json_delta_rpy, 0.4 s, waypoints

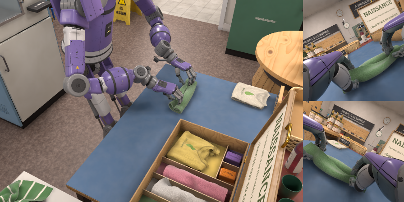R 446 -67 829, 37 19 -91, 92 9 39, 10, tips 17 41 119, 21 63 123, 4 70 124, -12 72 122. L 447 80 829, 39 -19 -90, -91 8 -41, 22, tips 16 -32 122, 21 -66 124, 4 -71 124, -12 -68 122. Base. Camera 787 -1004 1699, -33 67 -66, 89 45 0

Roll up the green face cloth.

{"right": {"position": {"x": 1.6, "y": -0.2, "z": 1.3}, "rotation": {"roll": 0.3, "pitch": -0.3, "yaw": 0.0}, "grip": 0.05, "thumb": {"thumb_x": -0.6, "thumb_y": -0.5, "thumb_z": 1.8}, "index": {"index_x": -0.3, "index_y": -3.5, "index_z": 0.7}, "middle": {"middle_x": 0.0, "middle_y": -6.8, "middle_z": -0.5}, "ring": {"ring_x": 0.0, "ring_y": -10.3, "ring_z": 0.1}}, "left": {"position": {"x": 2.0, "y": 0.0, "z": 0.6}, "grip": 0.36, "thumb": {"thumb_x": -1.3, "thumb_y": 10.5, "thumb_z": 1.8}, "index": {"index_x": 0.0, "index_y": -5.8, "index_z": 1.3}, "middle": {"middle_x": 0.0, "middle_y": -0.9, "middle_z": 0.8}, "ring": {"ring_x": 0.0, "ring_y": -3.3, "ring_z": 0.0}}, "base": {"forward": 0.2, "left": -0.1, "turn_left": 0.0}}
